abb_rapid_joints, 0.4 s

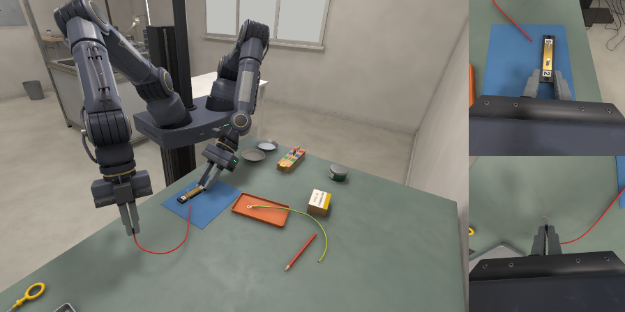R joints 47 34 17 84 -34 36 4, 504 -532 65, 30 -11 -95, 34 94 0, 4. L joints -37 71 -1 83 73 23 60, 436 -278 20, 3 -74 -67, -100 -4 0, 24. Torso joints 539. Camera 934 -650 489, -60 61 -51, 70 71 2
T_ROB_R: MoveAbsJ [47.5,34.1,17.3,84.2,-34.2,36.4,4.1], vmax, fine, tool0;
T_ROB_R: g_MoveTo 4.0;
T_ROB_L: MoveAbsJ [-36.8,71.2,-0.8,83.0,73.2,22.6,60.4], vmax, fine, tool0;
T_ROB_L: g_MoveTo 23.9;
Set_torso [538.8];

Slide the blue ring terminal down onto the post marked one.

T_ROB_R: MoveAbsJ [30.7,23.8,3.4,101.6,-42.8,31.6,38.2], vmax, fine, tool0;
T_ROB_R: g_MoveTo 0.0;
T_ROB_L: g_MoveTo 0.0;
